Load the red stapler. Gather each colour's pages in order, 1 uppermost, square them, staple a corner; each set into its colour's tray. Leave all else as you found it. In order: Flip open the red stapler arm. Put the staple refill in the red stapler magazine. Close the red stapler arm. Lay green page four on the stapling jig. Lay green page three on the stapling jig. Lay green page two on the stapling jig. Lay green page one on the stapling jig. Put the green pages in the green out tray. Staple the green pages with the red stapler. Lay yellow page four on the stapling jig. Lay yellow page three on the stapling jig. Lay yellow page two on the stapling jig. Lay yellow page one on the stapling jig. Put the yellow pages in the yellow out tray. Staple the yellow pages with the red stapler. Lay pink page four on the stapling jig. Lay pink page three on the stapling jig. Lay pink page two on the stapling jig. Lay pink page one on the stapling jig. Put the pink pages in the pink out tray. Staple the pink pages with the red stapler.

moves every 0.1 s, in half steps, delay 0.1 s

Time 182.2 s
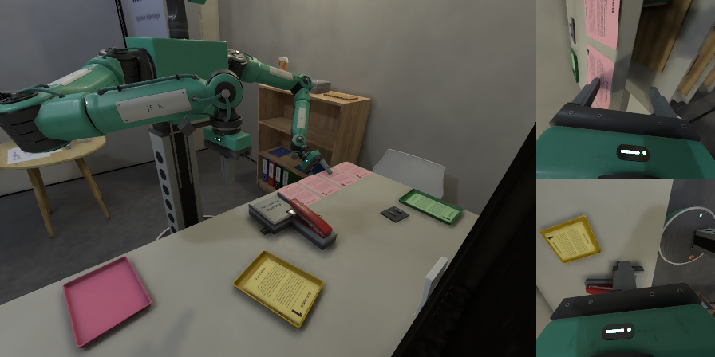C529 R480576380500600500424500565000e390539369 L573637495554553435466585541091e550549604

L475504528
L483504519
L492502509
L496488505
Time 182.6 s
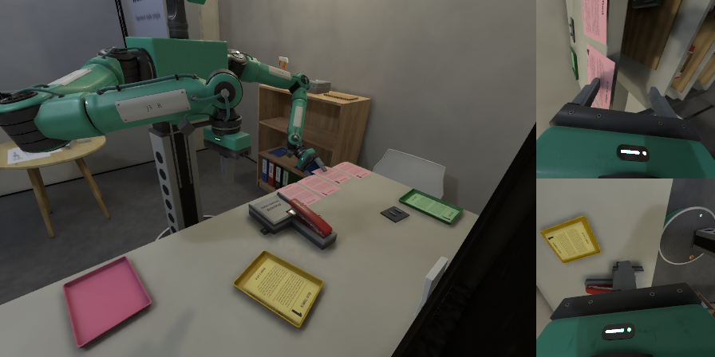C529 R480576380500600500424500565000e390539369 L569637500554553435466585541091e548549608

L499470503500500500500
L502462499486500487500
L502462496472500475460
L504468495464500470460e494528497
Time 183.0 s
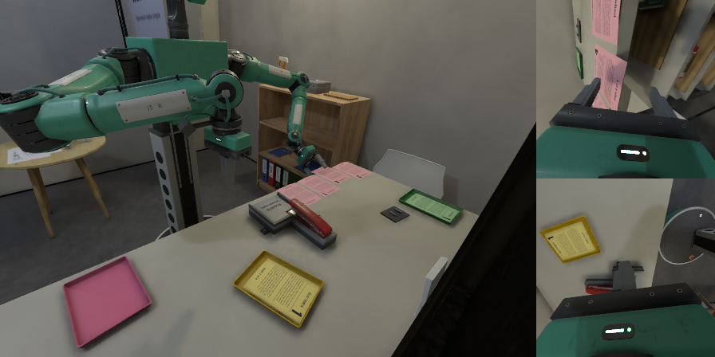C529 R480576380500600500424500565000e390539369 L569632500556548433469587537090e547548611

L505474493465500472460
L500484493478500482460
L499492498491500492460
L498492501495500496480
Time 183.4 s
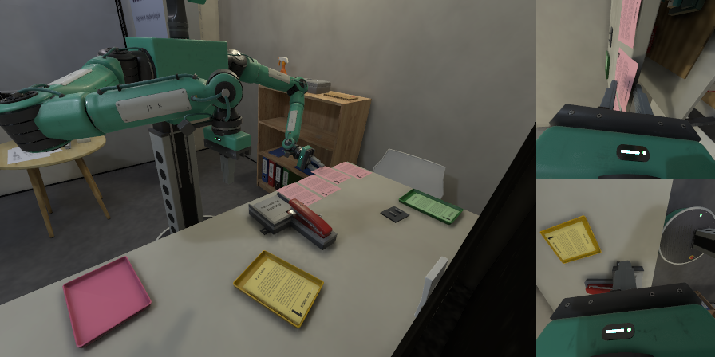C529 R480576380500600500424500565000e390539369 L570627499562520425487598515009e546554610

L498494501496500498500
L497496499
L497498499
hold
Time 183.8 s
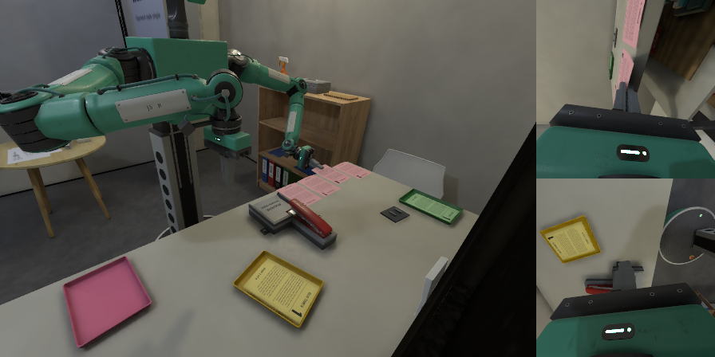C529 R480576380500600500424500565000e390539369 L570626499563518424488598513002e546554610

hold
L497482502
L494462501
L489434497499500498500
